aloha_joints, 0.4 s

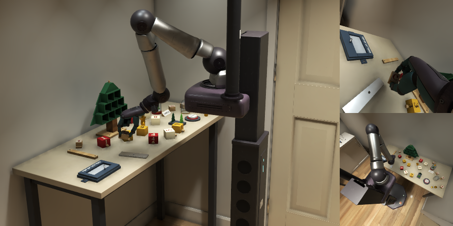R joints -32 60 -18 131 -14 -66 12, 435 143 101, 26 9 -96, 82 50 27, 17, tips 15 24 124, 15 68 125, 6 45 63, -10 41 57, -22 42 51. Torso joints 814. Base. Camera -609 1922 863, 40 -86 -31, -91 -42 -1
[-0.562, 1.054, -0.310, 2.292, -0.250, -1.147, 0.207, 0.17, 0.015, 0.024, 0.124, 0.015, 0.068, 0.125, 0.006, 0.045, 0.063, -0.010, 0.041, 0.057, -0.022, 0.042, 0.051, 0.814, 0.000, 0.000, 0.000]

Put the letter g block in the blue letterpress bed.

[-0.616, 1.069, -0.487, 2.135, -0.861, -1.192, 0.052, 0.02, 0.016, 0.041, 0.120, 0.017, 0.052, 0.120, 0.006, 0.045, 0.063, -0.010, 0.042, 0.056, -0.021, 0.041, 0.052, 0.814, 0.000, 0.000, 0.000]
